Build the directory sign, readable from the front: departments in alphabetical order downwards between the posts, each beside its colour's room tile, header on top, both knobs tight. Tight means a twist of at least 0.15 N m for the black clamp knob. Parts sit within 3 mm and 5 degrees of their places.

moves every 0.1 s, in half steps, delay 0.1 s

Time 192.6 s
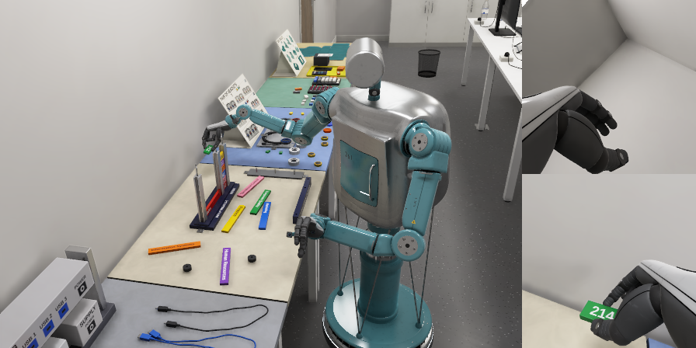C528 R434711724464585462409476534011t516529624i515566625m507545563e539700722 L520694510474517405506598517032t514477625i521430625m504430625e601713530

R513444522519516529500t501513496i501488496
R514442514515512532500t501507498i501493498
R514442508515510534500
R516442502515508534500
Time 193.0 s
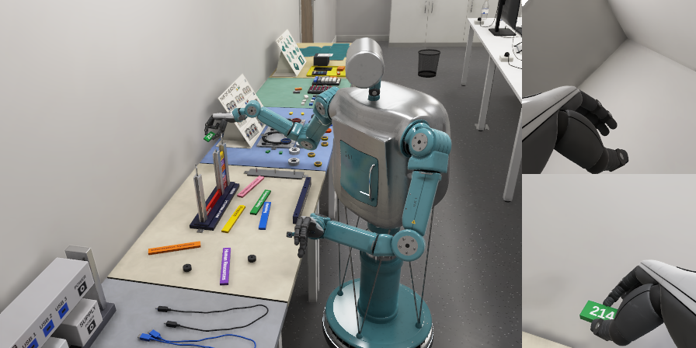C528 R436698729442579478421453538012t516528624i515566625m507545562e546705719 L520694510474517405506598517032t514477625i521430625m504430625e601713530

R517442496512506535500
R520442488511502537500
R520444482511500537500
R523446475512498535500
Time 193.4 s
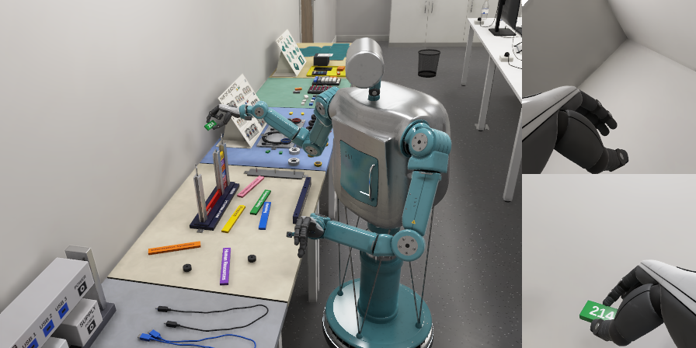C528 R440685728423562487438430535012t516528624i516566625m507545562e551710714 L520694510474517405506598517032t514477625i521430625m504430625e601713530

R525450469511494537500
R530454462509492536500
R532460457510490534500t501510498i501491498
R533466449510488534500t501507498i501493498
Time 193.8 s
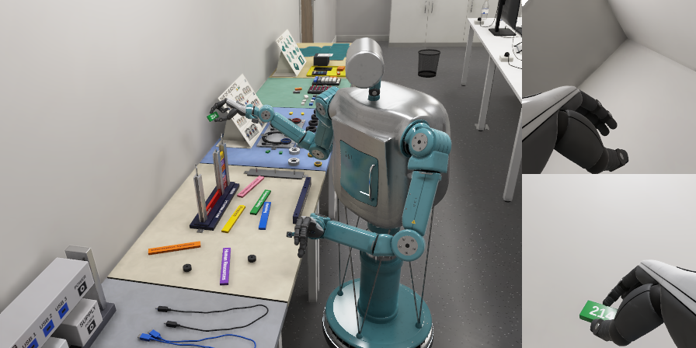C528 R445673721410541488457414527012t516528624i516566625m507545562e557713711 L520694510474517405506598517032t514477625i521430625m504430625e601713530

R535472445512484535500t501509498i501491498
R537480439513482533500t501511497i501489497
R538490436512482530500t501514497i502487497
R539504429512480530500t501516496i502486496
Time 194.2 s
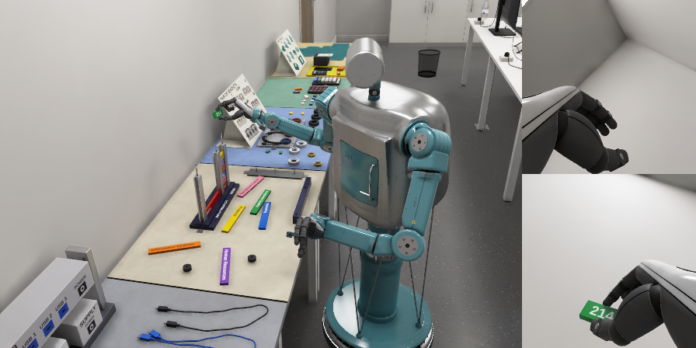C528 R452667708404520480477404515012t517528624i515566625m507545562e569709717 L520694510474517405506598517032t514477625i521430625m504430625e601713530

R536520424512478529500t501517495i502484495
R531542422513476527500t501518494i502483494
R521564425513478522500
R504578435509482514500
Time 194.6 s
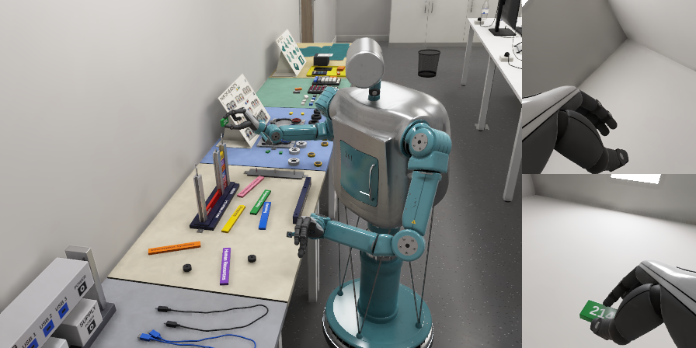C528 R460673692406503466495400504011t517529624i515565625m507545562e574699725 L520694510474517405506598517032t514477625i521430625m504430625e601713530

R488586450507488509500
R476572469
R467542491t500511497i502489497
R465516506502498501500t500509498i502491498
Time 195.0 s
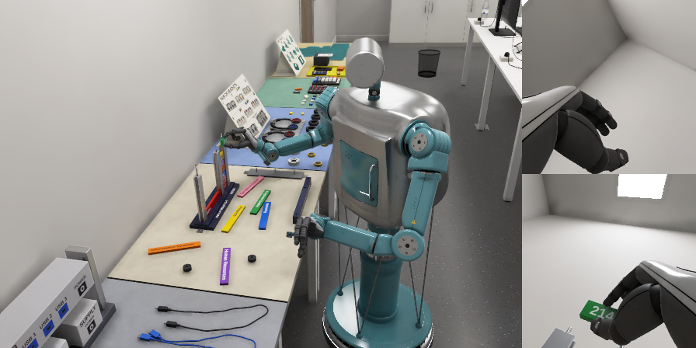C528 R457688683408499460502400500011t517529624i515565625m507545562e567702724 L520694510474518405506598517032t514477625i521430625m504430625e601713530

R471508508t500507499i501493499
R481506505t500507498
hold
Ri501493498
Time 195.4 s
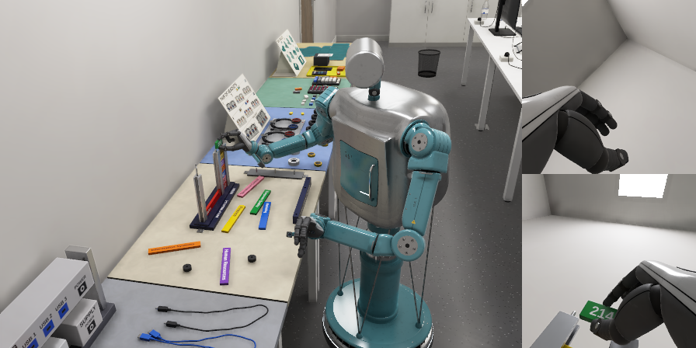C528 R452690684409498459502400499012t517528624i515566625m507545562e561702724 L520694510474517405506598517032t514477625i521430625m504430625e601713530

hold
hold
R500502500
R503506499
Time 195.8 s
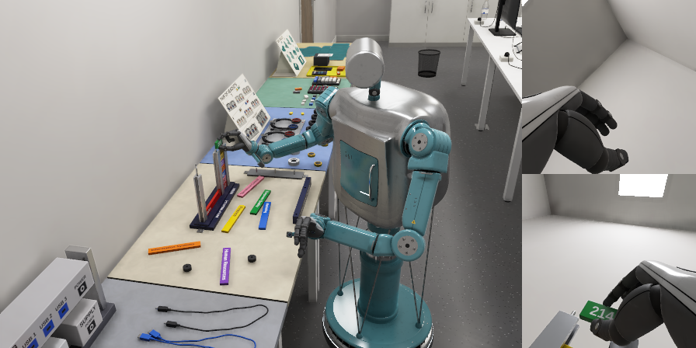C528 R452690684409499459502400499012t516528624i515566625m507545562e561702724 L520694510474517405506598517032t514477625i521430625m504430625e601713530

R503510499500498500500
R502510501
R500510500
R501510498
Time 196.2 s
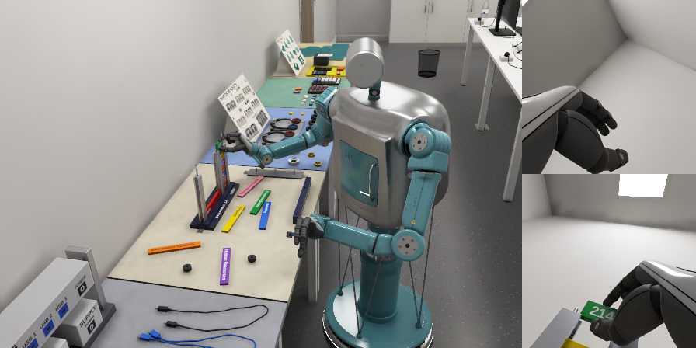C528 R452692684409499459502400499012t516528624i515566625m507545562e561702724 L520694510474517405506598517032t514477625i521430625m504430625e601713530

R500510500
R500510500
R498508499
hold
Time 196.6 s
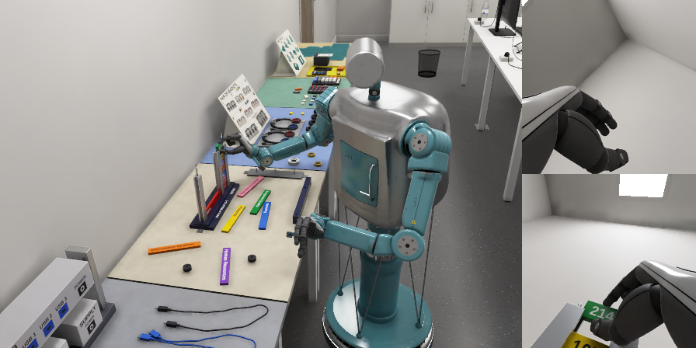C528 R452694684409499459502400499012t516528624i515566625m507545562e560703724 L520694510474517405506598517032t514477625i521430625m504430625e601713530

R500500500
hold
hold
R500502500t500504499i501497499
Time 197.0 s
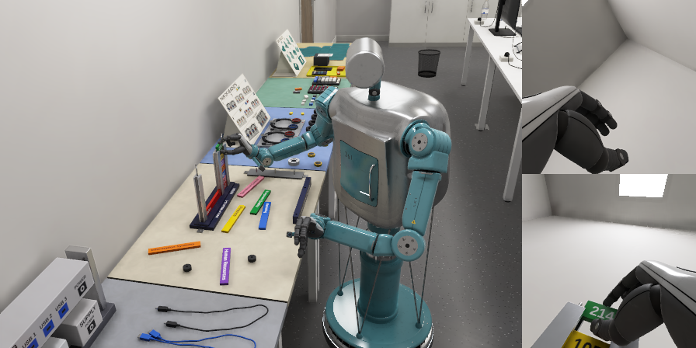C528 R452694684409499459502400499012t516528624i515566625m507545562e560703723 L520694510474517405506598517032t514477625i521430625m504430625e601713530

Rt501500500i500499500
R500502500t500499500i500501500
Rt500498500i500502500
R503502499t500498500i500502500
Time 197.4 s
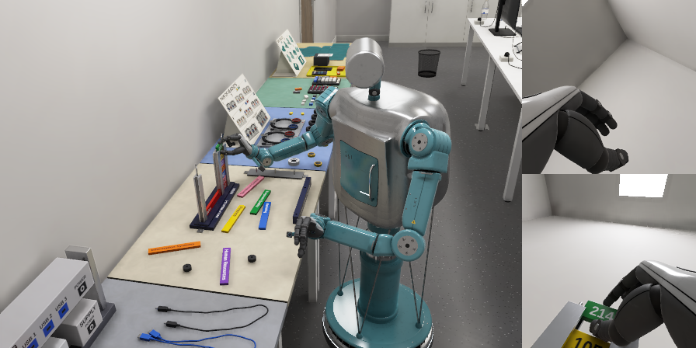C528 R452695684409499459502400499014t517526624i515567625m507545562e560703723 L520694510474517405506598517032t514477625i521430625m504430625e601713530

R507502498
R510502497
R510500497
R507500498
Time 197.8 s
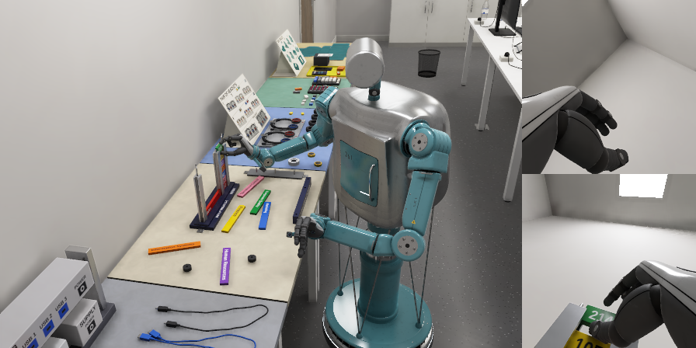C528 R454695683409499459502400499017t517525624i515569625m507545562e561703723 L520694510474517405506598517032t514477625i521430625m504430625e601713530

R512502498m500500501
R528500494
R547496489t499500500m500499503
R557496486t499499500i500501500m500499506
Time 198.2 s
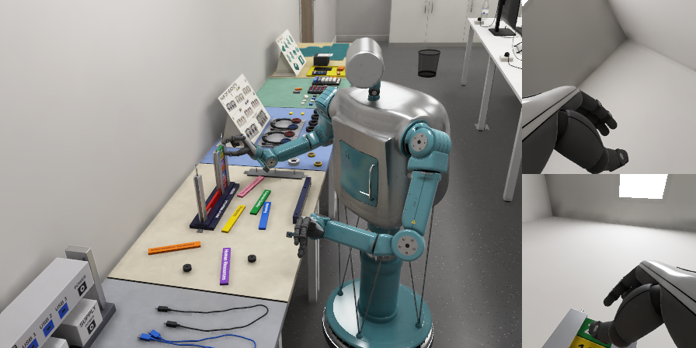C528 R458695682409499459502400499017t517525624i515569625m507545563e565703723 L520694510474517405506598517032t514477625i521430625m504430625e601713530

R555496485m500498507
R534496490t499499500m500499507
Rm500500502
Rm500500502
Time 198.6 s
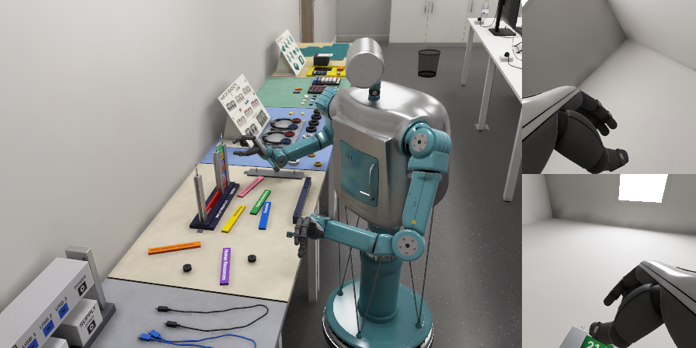C528 R468694680409499459502400499017t516524624i515570625m507543571e574702723 L520694510474517405506598517032t514477625i521430625m504430625e601713530

Rm500500502
R498498499501500498500t500496500i500503500
R493488495507504494500e504492506
R488474491513510490500i500503500m500501501e511492504
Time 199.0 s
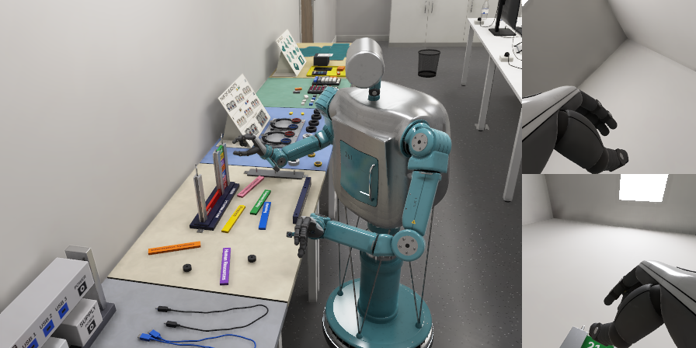C528 R467694680409500459501400499020t515522624i515571625m507543573e574702723 L520694510474517405506598517032t514477625i521430625m504430625e601713530

R483460489517514483500e519498497
R481454488523516479500
R482452486526516478500
R482454486528514477500
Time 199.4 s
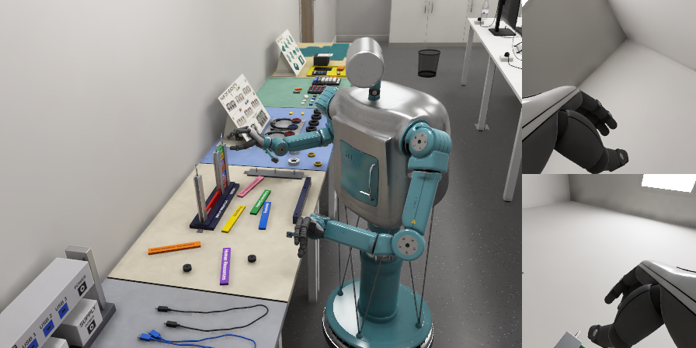C528 R463686678406517470487402485023t515520624i515574625m507544574e577701723 L520694510474517405506598517032t514477625i521430625m504430625e601713531

R483456489528510477500
R485460490530508478500
R486464492530508478500
R487468495530506478500
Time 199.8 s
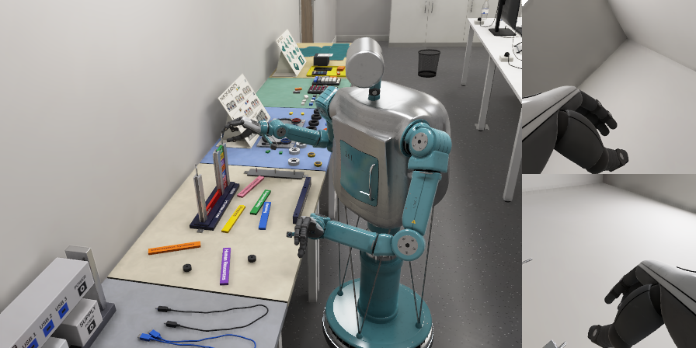C528 R460677676409537483470411466023t515520624i515574625m507544574e574708716 L520694510474517405506598517032t514477625i521430625m504430625e601713531

R489470496531502476500
R489472496531500476500
R490476498530498478500
R492478499530496478500
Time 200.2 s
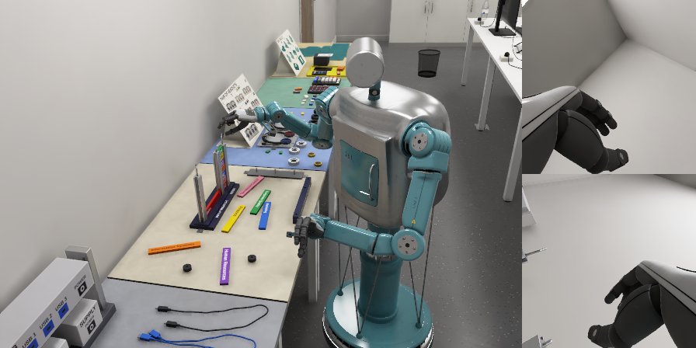C528 R458672675416554495456427448023t515520624i515574625m507544574e560706720 L520694510474517405506598517032t514477625i521430625m504430625e601713531

R494482500530494478500
R496486500532492478500
R496490500530488479500
R497492503530486479500
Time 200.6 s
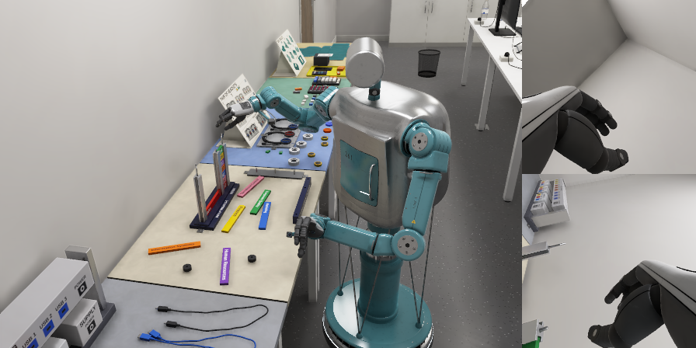C528 R457668676426567505449449431023t515520624i515574625m507544574e547691732 L520694510474517405506598517032t514477625i521430625m504430625e601713531

R499494504530484479500
R500498504527484481500
R502502505525482480500
R503506508524478482500
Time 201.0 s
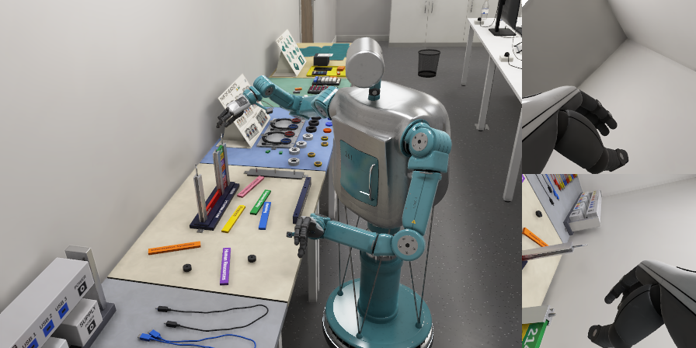C528 R457668677436576512452472417023t515520624i515574625m507544574e539677737 L520694510474517405506598517032t514477625i521430625m504430625e601713531

R505510509524476482500
R507514509522476483500
R507518509522474483500
R509522510520472482500
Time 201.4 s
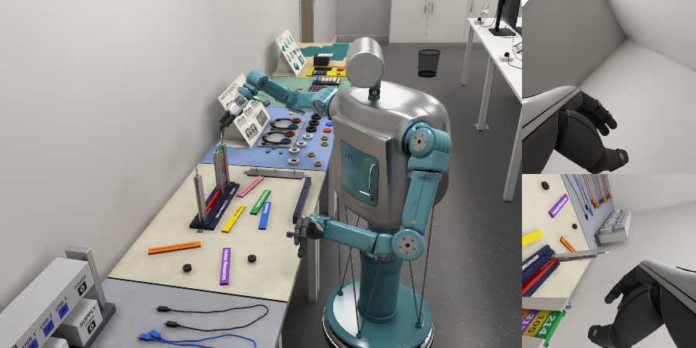C528 R459671679443581515466493406023t515520624i515574625m507544574e534670738 L520694510474517405506598517032t514477625i521430625m504430625e601713531

R511526511517470483500
R510530513517470485500
R510532513515468484500
R512536513512466485500
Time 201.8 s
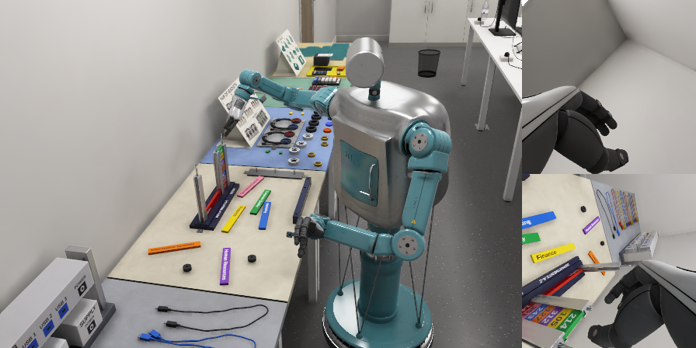C528 R461677681450585514488509401023t515520624i515574625m507544574e532667738 L520694510474517405506598517032t514477625i521430625m504430625e601713531

R514540514510466487500
R516544515510466487500
R516548515507466488500
R516552515507464488500
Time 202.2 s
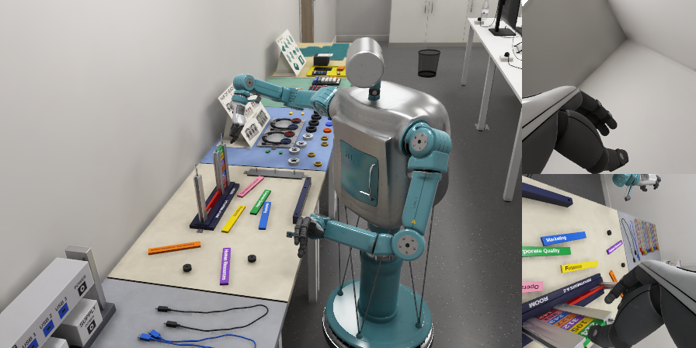C528 R464685684456589508515516402023t515520624i515574625m507544574e532667738 L520694510474517405506598517032t514477625i521430625m504430625e601713531

R518556516504464489500
R518558516502464490500
R518562516500464489500
R518566516499464491500e500498500
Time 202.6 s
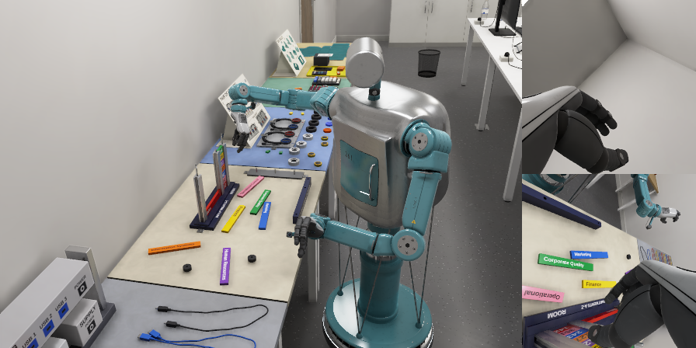C528 R468698687462593499541516410023t515520624i515574625m507544574e533668738 L520694510474517405506598517032t514477625i521430625m504430625e601713531

R519570516497462492500e501494503
R519572516495462491500e496500499
R519576516493464491500e493500497
R519578516492464493500e489496496
